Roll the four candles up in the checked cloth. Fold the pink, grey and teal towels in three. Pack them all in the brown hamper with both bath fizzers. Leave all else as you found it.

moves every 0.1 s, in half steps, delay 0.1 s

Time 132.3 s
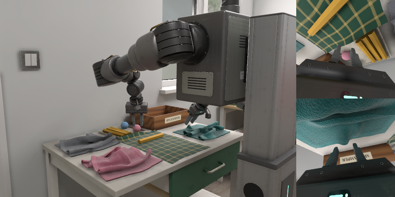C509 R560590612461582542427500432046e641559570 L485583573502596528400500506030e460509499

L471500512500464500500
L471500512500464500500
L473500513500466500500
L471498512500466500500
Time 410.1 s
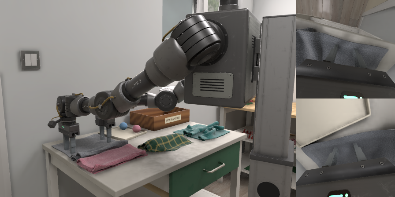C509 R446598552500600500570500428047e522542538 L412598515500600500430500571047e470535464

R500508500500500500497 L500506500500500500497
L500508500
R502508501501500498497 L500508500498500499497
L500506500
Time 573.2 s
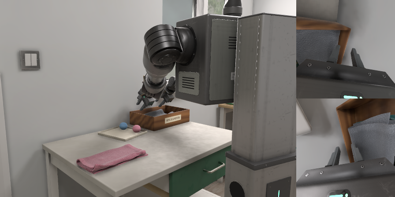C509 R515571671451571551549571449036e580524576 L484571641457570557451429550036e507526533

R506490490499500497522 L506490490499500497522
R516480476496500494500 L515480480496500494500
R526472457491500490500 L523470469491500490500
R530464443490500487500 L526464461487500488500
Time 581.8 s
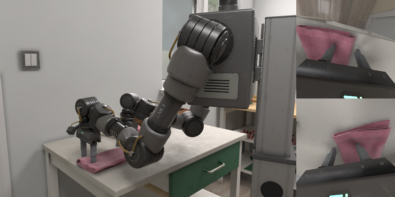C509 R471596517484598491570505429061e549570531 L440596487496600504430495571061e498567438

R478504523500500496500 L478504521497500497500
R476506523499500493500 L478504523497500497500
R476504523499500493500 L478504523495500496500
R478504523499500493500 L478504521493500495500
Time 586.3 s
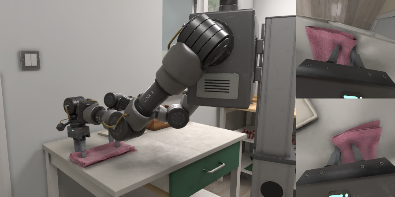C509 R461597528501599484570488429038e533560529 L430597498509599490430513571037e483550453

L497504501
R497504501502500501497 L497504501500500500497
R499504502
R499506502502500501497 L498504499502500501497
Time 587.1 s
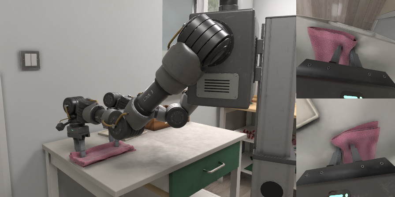C509 R460597529502599483570487430030e533560529 L430597498510599490430514570029e483550453

hold
R497506501502500501497 L497506501499500502497
hold
R500506500500502500497
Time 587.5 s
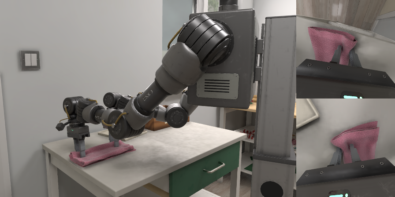C509 R460597529502599483570487430027e532560529 L430597498510599489430514570026e483549453

hold
R499506502500500500500
R499506502502500501490 L500504500502500501490
R500506500502500501490 L498504499502500501490
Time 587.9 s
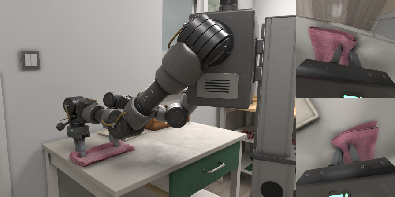C509 R460597529502599483570486430026e532560529 L430597498509599489430514570026e483549453

R500508500500500500490 L498508499500500500491
R500508500500500500490 L498508499500500500491
R500508500500500500490 L501510498501500498493
R500508500500500500493 L501508498501500498493
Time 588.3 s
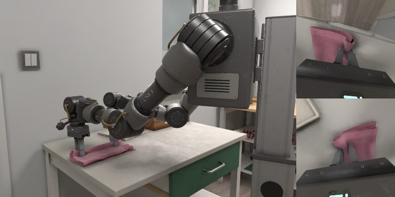C509 R460597529502599483570487430015e533560529 L429597498509599490430513571014e483549453

R499508502500500500493 L500510500498500499494
R499508502500500500493 L500510500498500499494
L501510498498500499494
R500508500500500500494
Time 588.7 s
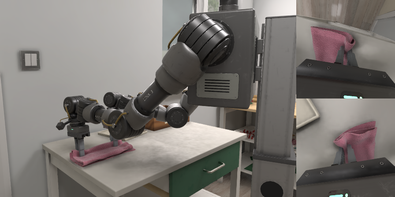C509 R460597529501599483570487430013e533560529 L429596498509599490430514570012e483549453

R498508499500500500494
R498508499500500500494
hold
R499508502
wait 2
R500504500504500501500 L501506498502498501500
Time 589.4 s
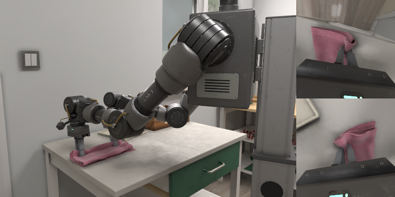C509 R460597529501599483570487430013e533560529 L429596498509599490430513570012e483550453

R500500500505500504500 L501502498506498502500
R500490500506500511500 L501494498510500506500
R501480498508502516500 L501484498511500509500
R500472500510502519500 L501472498514500512500
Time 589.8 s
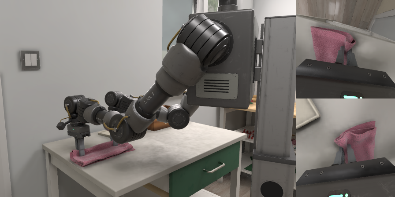C509 R460595529496599486570493429012e534561529 L430596498506600495430508571011e485552452

R500464500510500519500 L500464500516500515500
R499458504511498522500 L497460501517500518500
R497454503512498524500 L497454503517500518500
R495450507511498526500 L493450506519500518500
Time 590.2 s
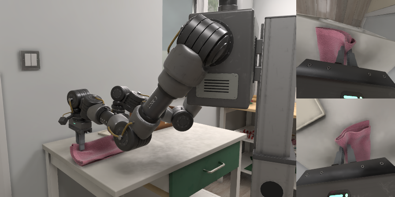C509 R460587529482598494570509429012e539564533 L429588498495600506430492571010e489557448

R494448509513498527500 L493448508520500519500
R492444514515498528500 L491444511520500521500
R490444515515498528500 L490444515520500521500
R490450515513498522500 L487452516519500518500
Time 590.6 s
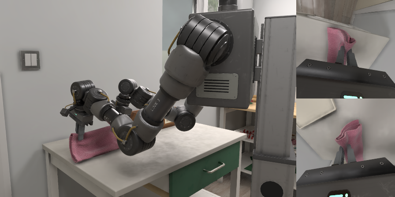C509 R459576531463593503567529432012e542565539 L428576500481596520432473568010e492560446

R491462511510498517500 L488464513514500514500
R494480509 L494480509508500507500
R499494504
L500500500
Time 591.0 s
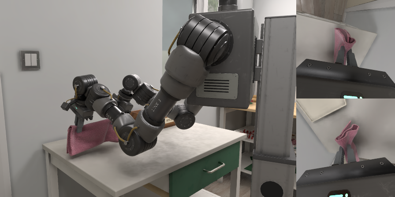C509 R457570533454589508565539435012e543564545 L426570502474592528435462565010e493560447

hold
hold
hold
hold
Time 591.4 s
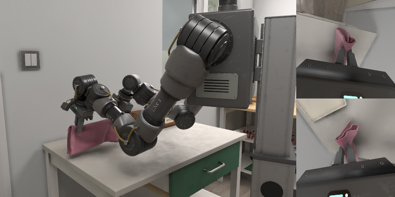C509 R457570533454589508565539435012e543564545 L426570502474592528435462565010e493560447

hold
hold
hold
hold
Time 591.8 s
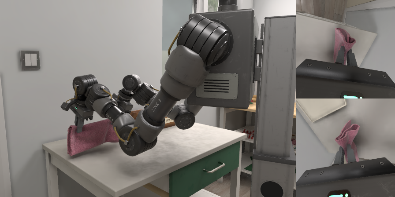C509 R457570533454589508565539435012e543565545 L426570502474592528435462565010e493560447

hold
hold
hold
hold
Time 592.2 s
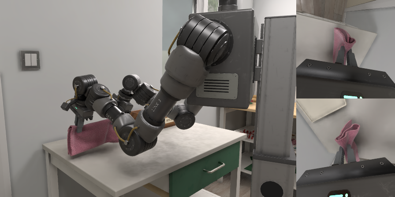C509 R457570533454589508565539435012e543565545 L426570502474592528435462565010e493560447

hold
hold
hold
hold
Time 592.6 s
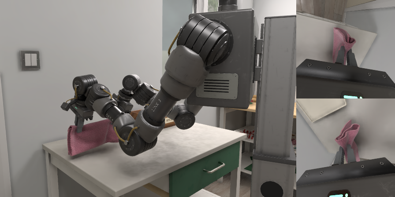C509 R457570533454589508565539435012e543565545 L426570502474592528435462565010e493560447

hold
hold
hold
hold
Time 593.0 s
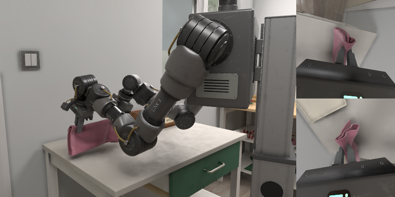C509 R457570533454589508565539435012e543565545 L426570502474592528435462565010e493560447

hold
hold
hold
hold
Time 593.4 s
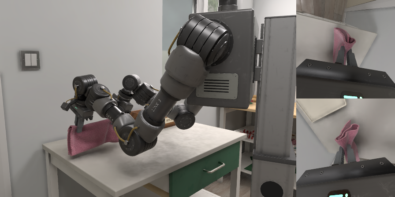C509 R457570533454589508565539435012e543565545 L426570502474592528435462565010e493560447

hold
hold
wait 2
R496486505505500504500 L496486505505500504500
R492470510508500507500e490486530 L492472510507500509500
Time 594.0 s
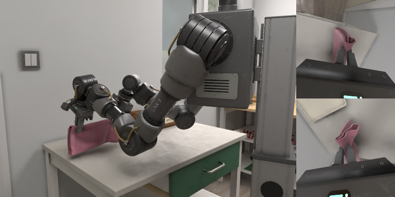C509 R457570533454589508565539435012e543565545 L426570502474592528435462565010e493560447

R488454519513500512500 L486454518512500513500
R486442524514500514500 L484442524516500515500
R482436527516502513500 L482434527517502516500
R482436527516502513500 L481434527516502515500
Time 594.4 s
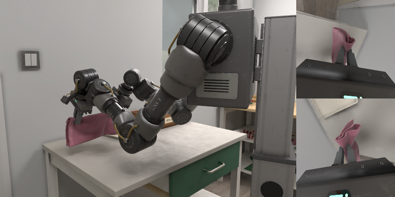C509 R454560537447584515561550438012e540561552 L423560506466587536439450561010e493559449

R484436530517502511500 L482438529514502512500
R484440528516504509500 L482438529515500510500
R488450525513504505500 L486450524511500509500
R490464520509504504500 L490462520508500507500
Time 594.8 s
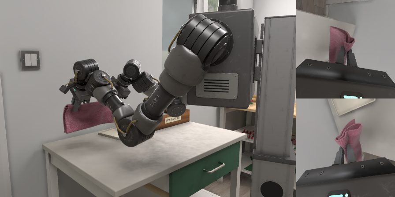C509 R451547543442577526556561443011e534553561 L420547512460580545444439556010e491555454

R496480511506502502500 L494482509
R499492504
L500500500
hold
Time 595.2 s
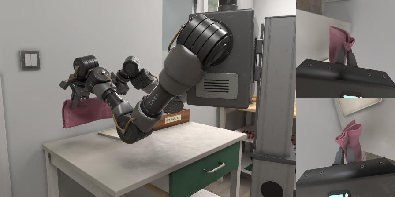C509 R450544545442576529554563445011e531549564 L419544514458578547445437555010e490553456

hold
hold
Le494500493
Le489500491
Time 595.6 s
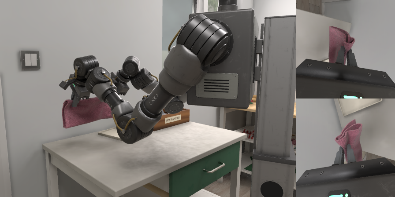C509 R450544545442576529554563445011e531549564 L419544514458578547445437555010e490553456

Le487498490
hold
hold
hold
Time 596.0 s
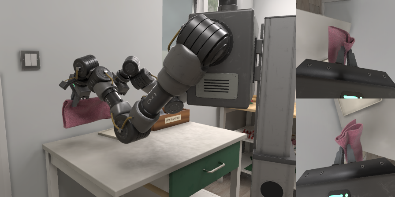C509 R450544545442576529554563445011e531549564 L419544514458578547445437555010e488553455

B500500498
B500500491
B500500479
L501498503 B500500465
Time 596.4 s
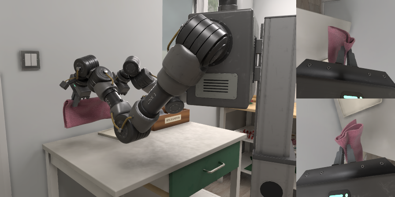C509 R451544547442576530553563444011e532549564 L419544517459578548446437556010e488553455

R503500503 B500500453
R505500504 L503498503 B500500443
B500500435
R502498501500502500500 L502500501500502500500 B500500428
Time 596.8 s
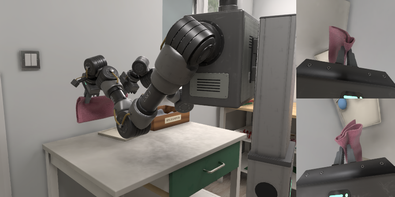C509 R465544565447576538545563437011e546549570 L429544539466578553455437563010e488553467

R502498501 B500500423
B500500421
L502498501 B500500421
B500500423
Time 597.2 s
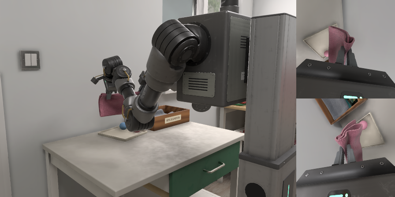C509 R491544588457576549530563428011e570549575 L451544571479578559470437572010e492553487

B500500428
B500500435
B500500442
B500500452
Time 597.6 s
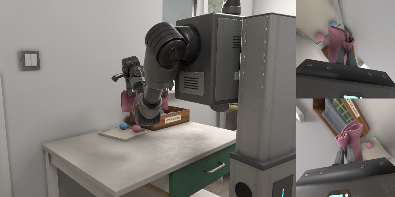C509 R519544603468576557514563424011e595549574 L476544595492578562486437576010e500553505

R498500499 B500500464
R496500499 L497500497 B500500476
B500500489
R494498498 L494500498
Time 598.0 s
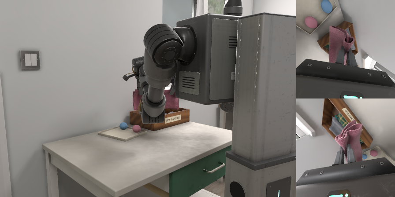C509 R533544608474576560507563423011e608549571 L490544605498578563493437578010e505553514

hold
hold
hold
hold
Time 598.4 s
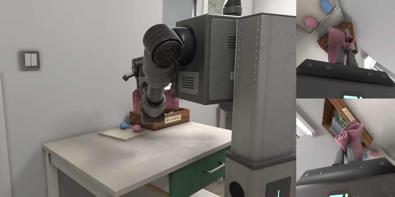C509 R533544608474576560507563423011e608549571 L489544604498578563493437577009e506553514

R502500512501496498500 L505498504500494500500
R504500527501490496500 L511500509500488500500
R505500545500482496500 L520500515498480499500
R509500558500478494500 L527500519499474497500
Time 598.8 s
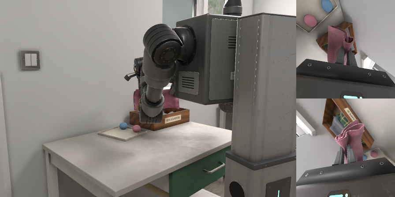C509 R533544612473576559512563423011e607550570 L491544606494578562488437577010e504552514

R509500564501476492500 L530498523499470497500
R510498567503474493500 L530500523500470496500
R511500565503474493500 L529500520500470496500
R511502565503474493500 L530502521500470496500
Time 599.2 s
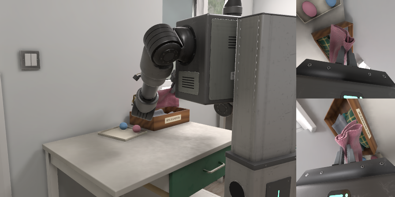C509 R535544625466578553528562427011e600553563 L497544610483579559471438573009e496548517

R511500565502474490500 L530502521497470497500
R511502565502474490500 L530502521497470497500
R511504565504474491500 L530504521499470497500
R509504562503474493500 L529506518499470497500
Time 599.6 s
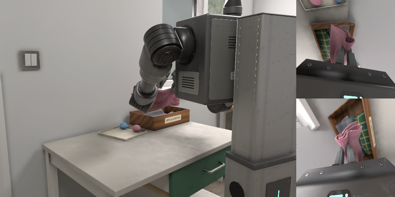C509 R537545638462580547545560434011e591550561 L503545615472580553455440566009e495540523

R508504551502478494500 L524504514499476497500
R505502536502484494500 L518502509499482497500
R503500519501490496500 L510500506
L504500501501496498500
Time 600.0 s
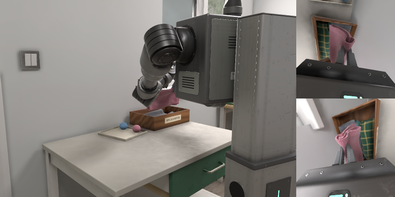C509 R538546648459581542556559442011e585544564 L508546618465581548444441559009e498534529

hold
hold
hold
hold
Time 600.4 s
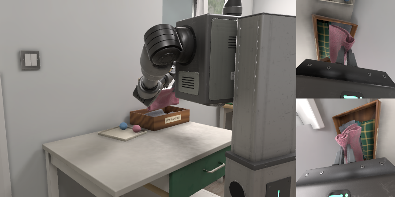C509 R539546648458581542556559442011e585543564 L508546618466581548443442558009e499533529

hold
R502498501
hold
hold
hold
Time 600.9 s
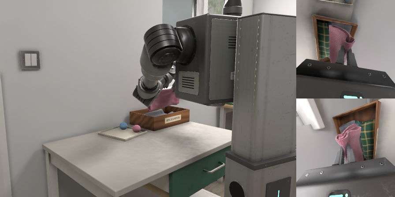C509 R539546648458581542556559442011e585543564 L508546618466581548443442558009e499533529

R500502500
R497510501499500497500 L497508501
R495520502498500495500 L493520501498498499500
R489532506498500495500 L490534504497498497500
R486540507498498495500 L486540507495498496500
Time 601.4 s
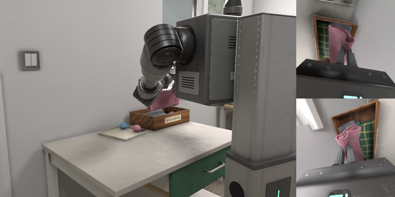C509 R538548649460582541557558441011e585543564 L507548618466581547443442558009e499534529

R484542508495498496500 L485542509497500497500
R485540511495500496500 L485538511497500497500
R484536513497500497500 L487536512497500497500
R486532514499500497500 L486532514497498497500
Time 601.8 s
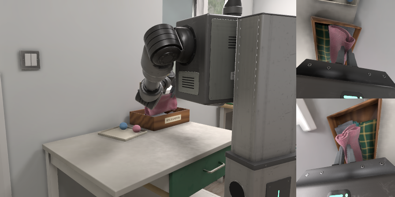C509 R535556651462584539559554440011e585542565 L504556620468583545442445560009e502537527

R484528517 L482530517
R482528519 L482528519
R478528521502500501500 L479528520502500501500
R476528523 L476528523503500503500
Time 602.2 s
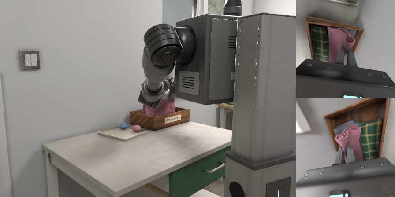C509 R532563654463585538559553440011e584540566 L501563624469584544440447560009e505537527

R476528523505500504500 L475528524505500504500
R478528523507500505500 L477526525507500505500
R480528522507500505500e490484504 L478526521507500505500
R481524520507500505500e489484506 L479526520507500505500
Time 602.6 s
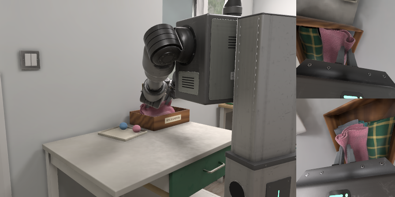C509 R527569659461583540558556441011e582537568 L496569628466582546442444559009e506536528

R482526517505500504500 L482528517507500505500
R484530513505500504500 L484528513505500504500
R486528514505500504500 L487528512505500504500
R489526511505500504500 L489526511505500504500
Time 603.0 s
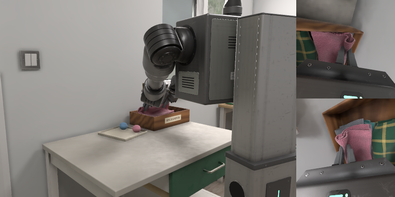C509 R523575663458580543556560443011e581533570 L492575632464579549444440557009e507535529

R494520509 L493522508
R497516503 L496516505503500503500
R499508502502500501500
hold
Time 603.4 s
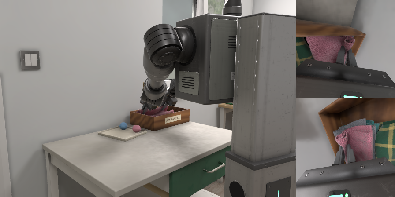C509 R521579664457579544555562444011e581532571 L490579634462577551445437555009e508534529

hold
R500498500
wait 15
R500500500499500502526 L500500500500500500527
hold
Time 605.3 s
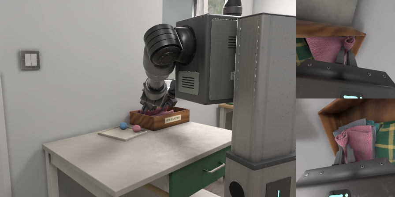C509 R521580665457578545555562444011e581532571 L490580634462577551446437555009e508534529

hold
hold
hold
hold
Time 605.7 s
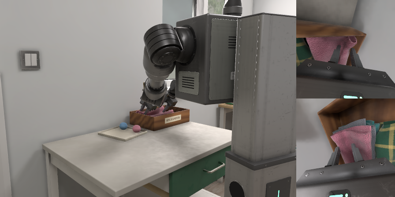C509 R521580665456578545555562444037e581532571 L490580634462577551446437555036e508534529

hold
hold
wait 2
Le487500499
Le471500497
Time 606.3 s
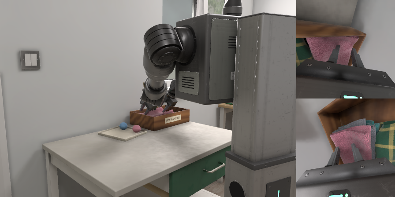C509 R521580665456578545555562444037e581532571 L490580634462577551446437555036e508534529

Le464498498
L498500499e465494501
Le466488504
Le470482505
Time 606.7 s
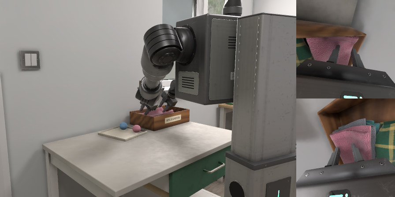C509 R521580665456578545555562444037e581532571 L490580634462577551446437555036e502534529

Le474478507
Le477474510
Le480470511
Le486466514
